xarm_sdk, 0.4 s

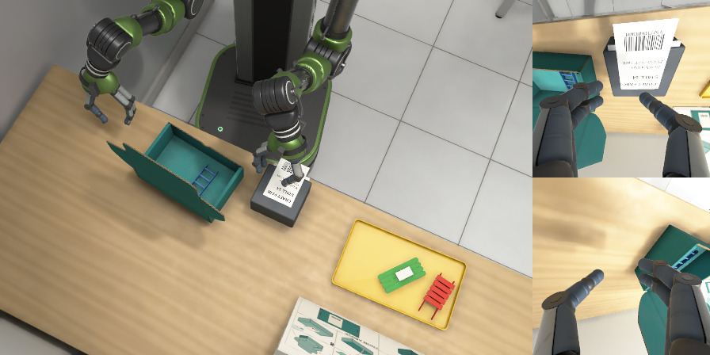R 458 -289 92, 37 28 -89, -19 96 22, 48, tips 0 -33 145, 12 31 146, -12 32 147. L 523 136 134, 31 -17 -94, 37 93 -4, 50, tips 0 34 145, 12 -33 146, -12 -33 146. Base. Camera 994 202 1489, -32 -6 -95, -23 97 2
right.set_servo_cartesian([457.8, -289.3, 92.4, 165.8, 24.1, -174.9])
right.set_gripper_position(322)
right.move_thumb(0.0, -33.2, 145.3)
right.move_index(11.5, 31.3, 146.3)
right.move_middle(-11.5, 32.0, 146.5)
left.set_servo_cartesian([523.2, 136.1, 134.1, -177.6, 20.6, 158.9])
left.set_gripper_position(337)
left.move_thumb(0.0, 34.2, 144.9)
left.move_index(11.5, -33.2, 146.5)
left.move_middle(-11.5, -32.7, 146.1)
base.move(0.0, 0.0, 0.0)

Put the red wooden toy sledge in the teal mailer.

right.set_servo_cartesian([457.9, -289.3, 92.3, 166.0, 24.0, -174.9])
right.set_gripper_position(324)
right.move_thumb(0.0, -32.8, 145.4)
right.move_index(11.5, 32.3, 146.3)
right.move_middle(-11.5, 32.3, 146.4)
left.set_servo_cartesian([547.9, 256.7, 143.4, -179.6, 18.6, 158.5])
left.set_gripper_position(341)
left.move_index(11.5, -33.3, 146.4)
left.move_middle(-11.5, -32.8, 146.1)
base.move(0.0, -0.1, 0.0)
